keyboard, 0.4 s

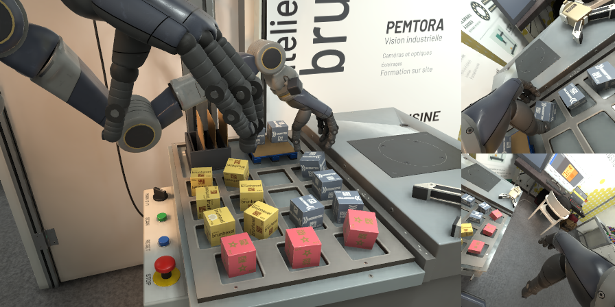R -48 117 287, 0 100 0, 100 0 -4, 96, tips 15 -12 123, 21 106 124, 4 106 125, -13 107 122, -28 104 102. L 183 356 755, 0 100 0, -98 0 -19, 58, tips 15 -10 125, 21 -83 125, 4 -83 126, -13 -83 122, -28 -85 109. Base. Camera 1157, -1 44 90, 100 2 0

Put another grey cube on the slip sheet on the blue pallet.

L> d20 f8 s65 q1
